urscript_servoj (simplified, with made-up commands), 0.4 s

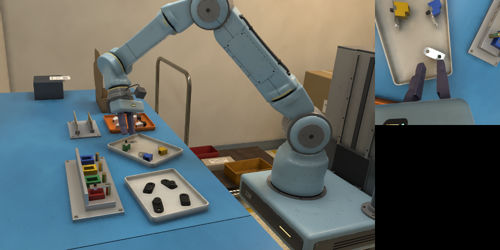R joints 26 38 -11 92 4 89 -25, 512 -204 57, -5 50 -87, 78 56 27, 22. Torso joints 489. Camera 701 733 419, -35 -87 -34, -93 35 5
servoj([0.4462, 0.6583, -0.1974, 1.6094, 0.0670, 1.5513, -0.4424])
rq_move(177)
set_torso([0.489])

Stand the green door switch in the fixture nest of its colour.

servoj([0.3778, 0.4806, -0.1702, 1.8329, 0.1173, 1.0758, -0.6131])
